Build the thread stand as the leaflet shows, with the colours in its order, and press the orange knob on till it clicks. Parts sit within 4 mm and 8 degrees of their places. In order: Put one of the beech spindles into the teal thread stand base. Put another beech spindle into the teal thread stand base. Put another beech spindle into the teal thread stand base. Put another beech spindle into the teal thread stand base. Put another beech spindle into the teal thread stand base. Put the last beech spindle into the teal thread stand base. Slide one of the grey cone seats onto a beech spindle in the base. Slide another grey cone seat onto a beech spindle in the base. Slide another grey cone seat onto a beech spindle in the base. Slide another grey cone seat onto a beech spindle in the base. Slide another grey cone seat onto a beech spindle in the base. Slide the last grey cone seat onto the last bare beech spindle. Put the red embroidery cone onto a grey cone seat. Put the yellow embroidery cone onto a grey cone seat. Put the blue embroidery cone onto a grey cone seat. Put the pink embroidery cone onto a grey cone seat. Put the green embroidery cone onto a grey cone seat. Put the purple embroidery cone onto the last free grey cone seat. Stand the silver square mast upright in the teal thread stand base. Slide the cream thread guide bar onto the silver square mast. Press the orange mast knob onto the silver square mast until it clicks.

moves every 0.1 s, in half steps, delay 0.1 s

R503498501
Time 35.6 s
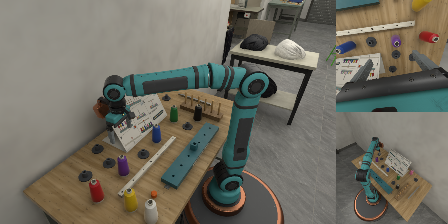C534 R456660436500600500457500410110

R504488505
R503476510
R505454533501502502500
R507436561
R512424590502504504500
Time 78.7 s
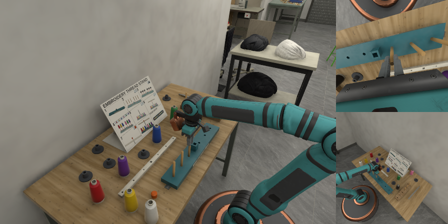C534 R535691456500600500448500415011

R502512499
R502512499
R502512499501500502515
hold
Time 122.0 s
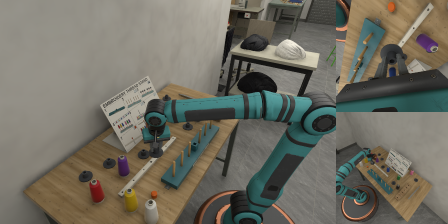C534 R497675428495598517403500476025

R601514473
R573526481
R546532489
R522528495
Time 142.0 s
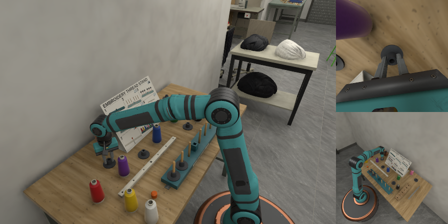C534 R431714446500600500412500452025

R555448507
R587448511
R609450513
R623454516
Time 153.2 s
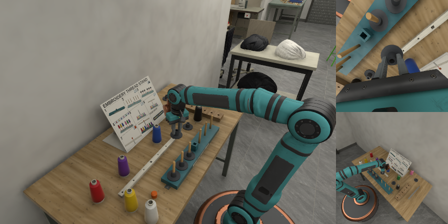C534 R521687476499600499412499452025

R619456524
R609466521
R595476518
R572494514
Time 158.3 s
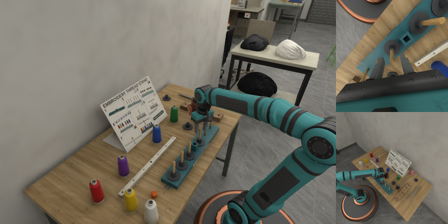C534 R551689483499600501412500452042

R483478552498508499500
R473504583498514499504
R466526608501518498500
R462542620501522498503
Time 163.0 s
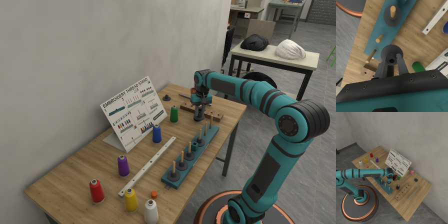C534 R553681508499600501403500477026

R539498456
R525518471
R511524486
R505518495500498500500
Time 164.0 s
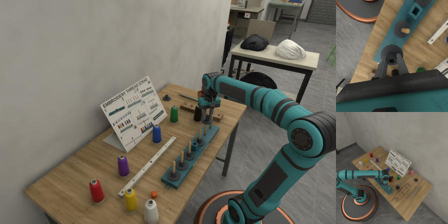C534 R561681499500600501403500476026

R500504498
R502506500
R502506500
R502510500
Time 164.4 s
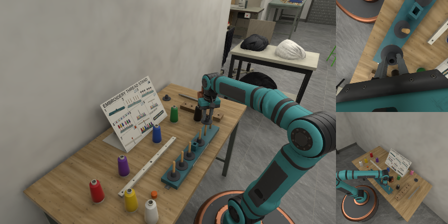C534 R561682499500600501403500476026

R500510498
R500512498
R500510498
hold
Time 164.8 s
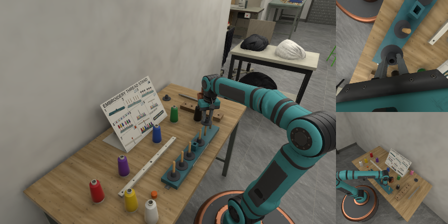C534 R561684499500600501403500476026

hold
hold
R502514499
R502534499
R502564499
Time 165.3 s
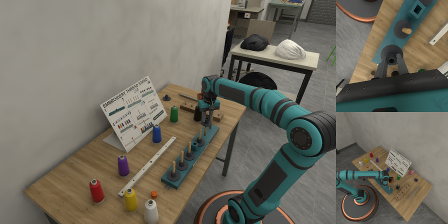C534 R561686499500600501403500476026

R502584499
R502590499
R502582499
R502560499
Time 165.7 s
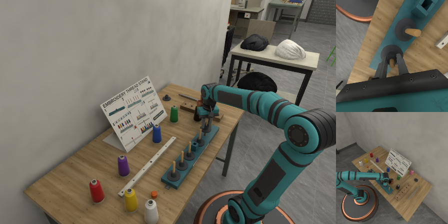C534 R561699499500600500403500476026

R502540499500500500516
R502520499
hold
hold
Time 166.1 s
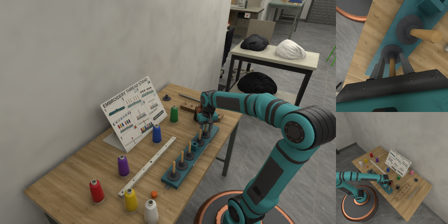C534 R561707499500600500403500476041

R500498498
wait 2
R500484498
R500466498
R500438500
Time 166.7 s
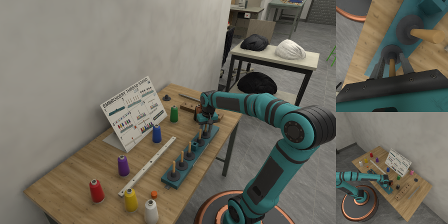C534 R561708499500600500403500476042

R500420500
R502410499
R500408500
R499418506
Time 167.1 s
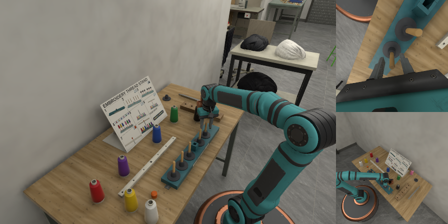C534 R561696499500600500403500476042

R491434518
R476458546
R461476573
R449496599
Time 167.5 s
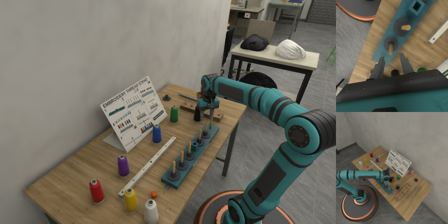C534 R560684502500600501403500476042

R442508611500500500503
R440518617
R438522617
R438524617
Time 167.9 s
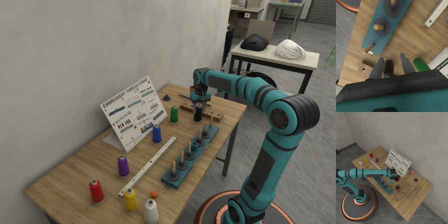C534 R550684520500600500403500476045

R438524617
R439524615
R441524615502500500503
R439524615
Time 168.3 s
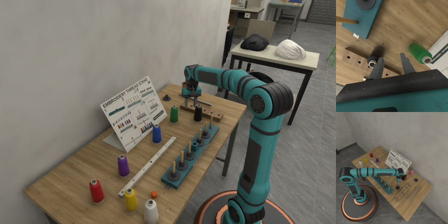C534 R541688538500600500403500476045

R438522617
R438522617
R438520617
R438520617
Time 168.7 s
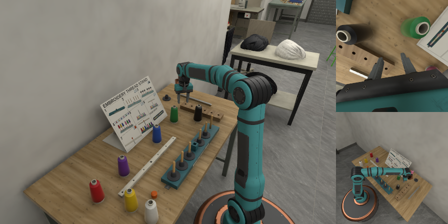C534 R529693561500600500403500476048

R436518616
R436516616
R436514616
R437514614
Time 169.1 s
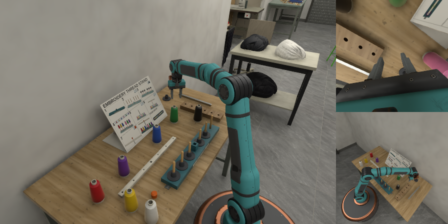C534 R518697582500600500403500476048

R439514613
R444516604
R451518591
R463522567
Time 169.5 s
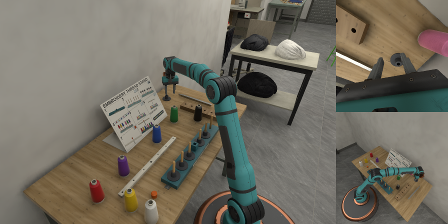C534 R507700602500600500403500476048

R475522543
R487518521
R494512507
hold
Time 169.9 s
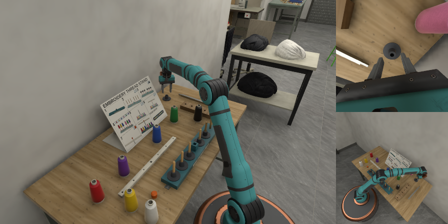C534 R502704611500600500403500476048

R500500498
hold
hold
R502508499500502500500
R504518499
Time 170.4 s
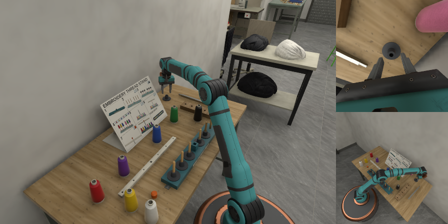C534 R501705612500600501403500476048

R504534501
R502542499
R502538499
R500526498
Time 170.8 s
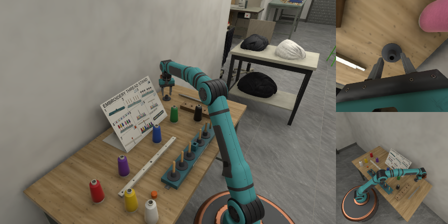C534 R502712612500600500403500477048

hold
R500502498
hold
R500496498500500500460
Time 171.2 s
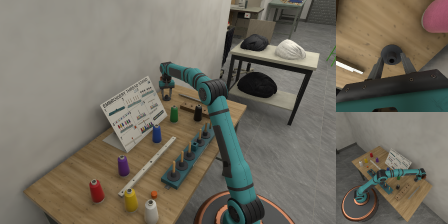C534 R502714612500600500403500477048

R500496498500500500460
R500496498500500500462
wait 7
R501496496
hold
hold
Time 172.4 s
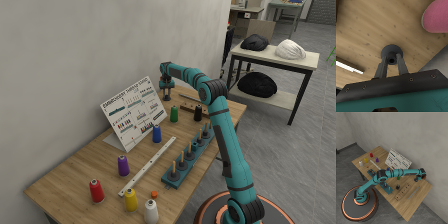C534 R502714612500600500403500477025

R501480496
R503464495
R513440480
R527428463
R543422438
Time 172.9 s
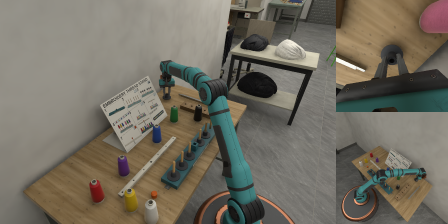C534 R502711612500600500403500477025

R558424419
R568432405
R576440397
R579450391
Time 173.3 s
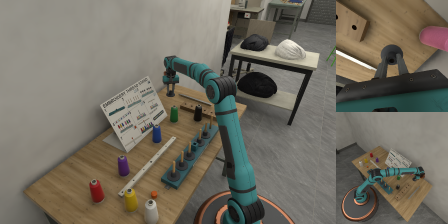C534 R511697599500600501403500477025

R582454390
R580458387
R580460387
R580462387
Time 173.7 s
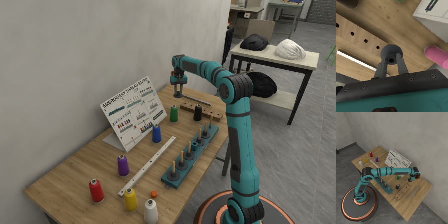C534 R525690581500600501403500477025

R582462388
R582462388
R580462387
R580462387
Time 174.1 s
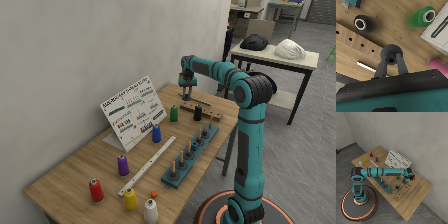C534 R537685564500600501403500477025

R580464387
R582466388
R580468387
R580472387498498500500
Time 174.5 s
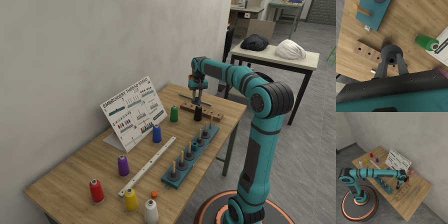C534 R552678543500600501403500477025

R580480389
R574494398
R562508414
R544524439
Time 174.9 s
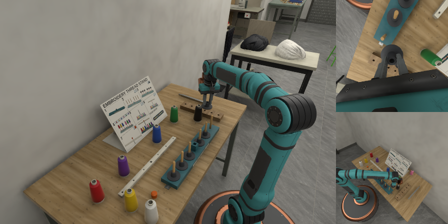C534 R566675524500600500403500476025

R528532462
R513530481
R506520491
R503508497
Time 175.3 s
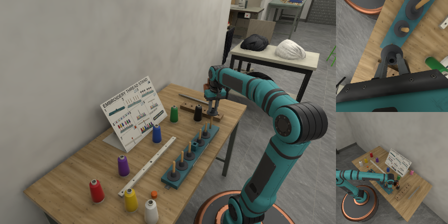C534 R572680516500600500403500476025

hold
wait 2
R500498498
R500500498
R500502500
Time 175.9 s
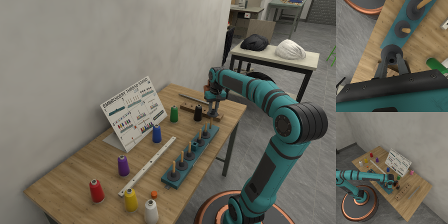C534 R572681516500600500403500476025

R500504500
R500506500
R500508498
R500510498
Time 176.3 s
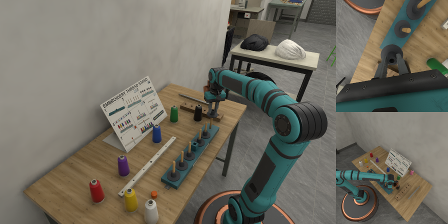C534 R572682516500600500403500476025

R500510498
R500510498
hold
hold
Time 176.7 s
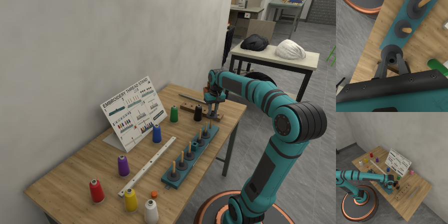C534 R572684516500600500403500476025

hold
hold
R502516499
R502536499
R500568498
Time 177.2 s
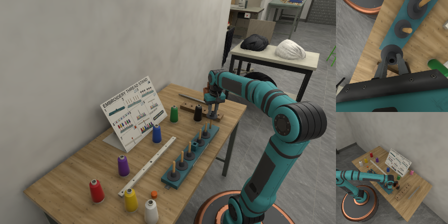C534 R572685516500600500403500476025

R500584498
R499590496
R501582496
R501560496
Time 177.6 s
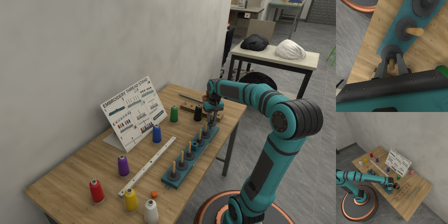C534 R571700516500600499403500476025

R500540498502500500517
R500518498
R500508498
hold
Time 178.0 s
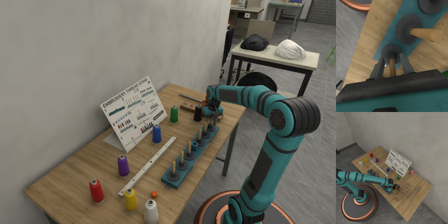C534 R571707516500600500403500476042

hold
hold
hold
R500482498
R500462498
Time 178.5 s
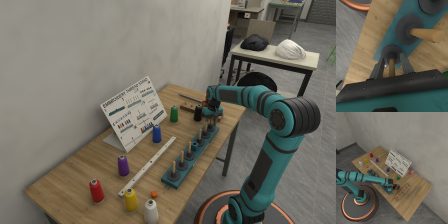C534 R571708516500600500403500476042

R500436498
R500416498
R500402498
R499396496
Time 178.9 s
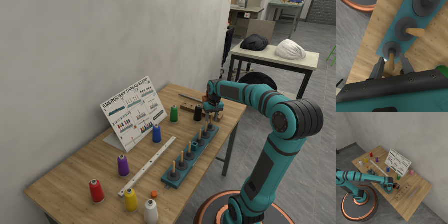C534 R571699516500600500403500476042

R489406487
R474420473
R446440450
R423454430
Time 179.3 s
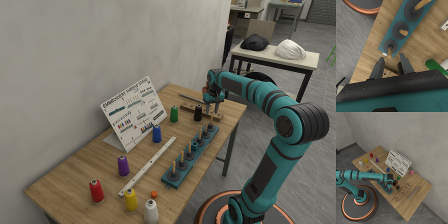C534 R570683515500600501403500476042

R404470415
R397482409500500500504
R393490406
R393496406498500501504
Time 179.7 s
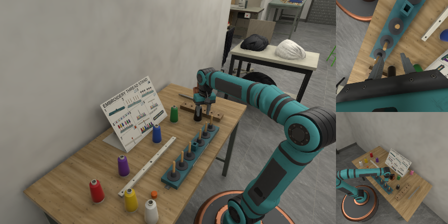C534 R553677500501600501403501476046

R394500404498500501500
R396502404498500501504
R394504404
R393502406500500502503
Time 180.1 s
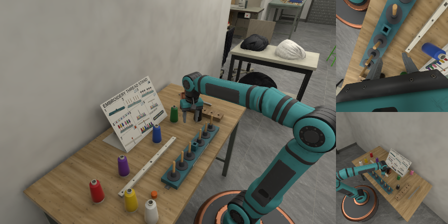C534 R534677484501600501403501476054

R393504406
R393502406500500502504
R394502404
R393502406498500501504
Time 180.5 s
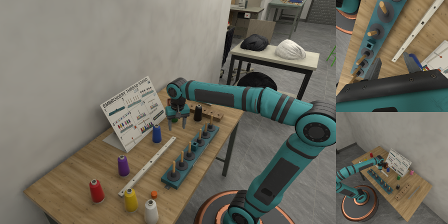C534 R518677470501600501403501476061

R393504406
R393504406498500501503
R393504406
R393502406
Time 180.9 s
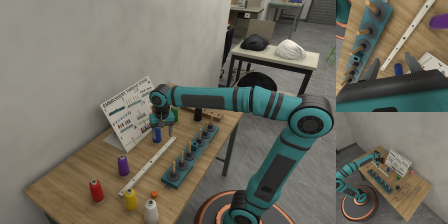C534 R498678452501600501403501476068

R393502406
R391502405
R391502405
R391502405
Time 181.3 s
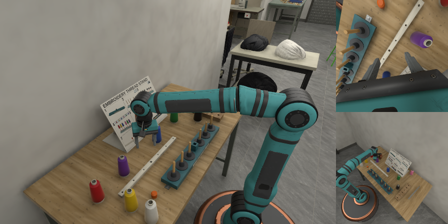C534 R482678438501600501403501476068

R393504406
R393504406
R393504406
R393502406
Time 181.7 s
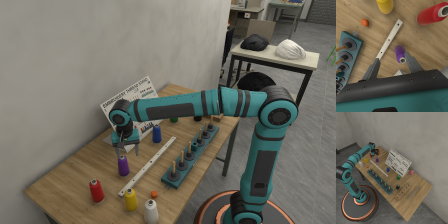C534 R461679420501600501403501476068

R393504408
R394504410
R403508416
R415512426
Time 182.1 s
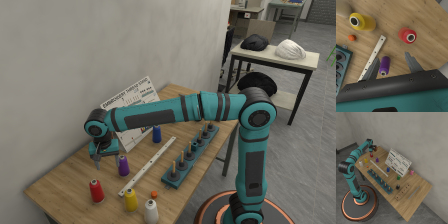C534 R443679404501600500403501476068

R436518443
R454522460
R477520478
R492514490
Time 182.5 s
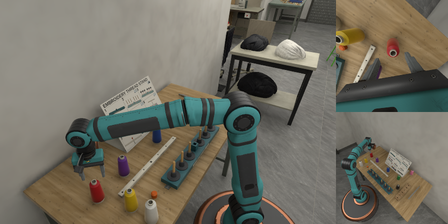C534 R432683394501600500403501476068

hold
hold
R501498502
hold
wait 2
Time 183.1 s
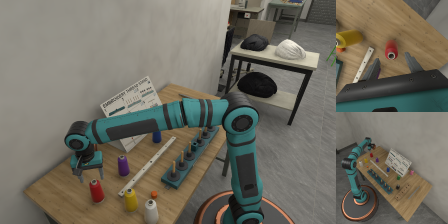C534 R431685393500600500403500476068

hold
R503498503
hold
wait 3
R504508501
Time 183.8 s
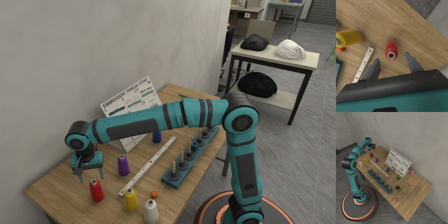C534 R431685394500600500403500476068

R504522501502502500500
R506544501
R504560501
R503564503
